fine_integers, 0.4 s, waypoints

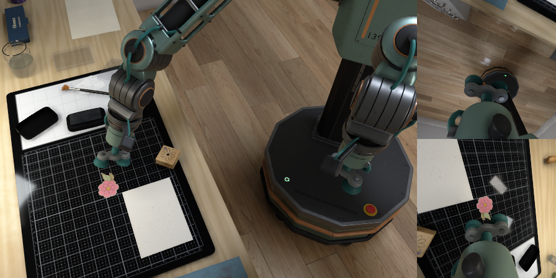R 641 -498 60, 41 -18 -90, 65 -63 42, 40. L 562 -48 187, 0 -2 -100, -62 -79 1, 40. Camera 992 -118 784, -55 -24 -80, -40 91 0
64063,-49807,5987,25266,11309,4383,4000,56231,-4789,18711,29561,-10195,104,4000

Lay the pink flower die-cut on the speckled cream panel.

63560,-49397,5959,25394,11273,4412,4000,56264,-4818,18681,29560,-10196,109,4000
